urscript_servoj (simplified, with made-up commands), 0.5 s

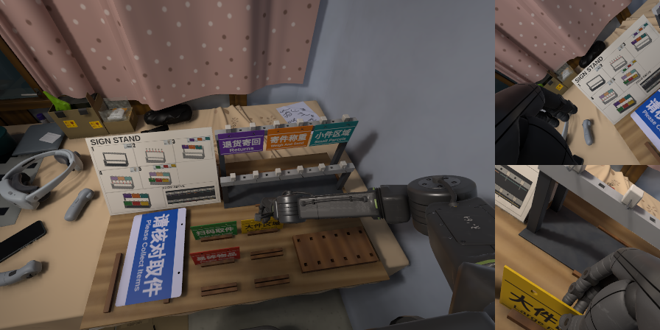R joints 56 39 -103 96 23 -45 95, 465 -112 128, -14 21 -97, 99 0 -14, 5, tips 13 30 104, 20 48 105, 5 47 105, -8 34 55, -18 33 50. L joints 72 134 -45 141 114 -64 16, 266 385 582, 0 0 -100, -100 0 0, 81, tips 13 10 103, 18 -89 104, 3 -90 105, -11 -90 102, -24 -88 86. Torso joints 914. Base. Head -8 50. Camera 128 -10 820, 64 -9 -77, -14 -99 0
right: servoj([0.9805, 0.6826, -1.8010, 1.6708, 0.3942, -0.7908, 1.6515])
right: rq_move(239)
right: set_thumb([0.013, 0.030, 0.104])
right: set_index([0.020, 0.048, 0.105])
right: set_middle([0.005, 0.047, 0.105])
right: set_ring([-0.008, 0.034, 0.055])
right: set_little([-0.018, 0.033, 0.050])
left: servoj([1.2605, 2.3474, -0.7809, 2.4586, 1.9859, -1.1106, 0.2737])
left: rq_move(0)
left: set_thumb([0.013, 0.010, 0.103])
left: set_index([0.018, -0.089, 0.104])
left: set_middle([0.003, -0.090, 0.105])
left: set_ring([-0.011, -0.090, 0.102])
left: set_little([-0.024, -0.088, 0.086])
set_torso([0.914])
set_base([0.000, 0.000, 0.0000])
set_head([-0.1408, 0.8728])

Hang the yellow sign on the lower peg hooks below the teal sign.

right: servoj([0.9808, 0.6821, -1.8012, 1.6697, 0.3952, -0.7901, 1.6509])
right: rq_move(254)
right: set_thumb([0.013, 0.038, 0.102])
right: set_index([0.020, 0.043, 0.105])
right: set_middle([0.005, 0.041, 0.104])
right: set_ring([-0.008, 0.034, 0.054])
right: set_little([-0.018, 0.033, 0.049])
left: servoj([1.2592, 2.3463, -0.7805, 2.4582, 1.9850, -1.1103, 0.2745])
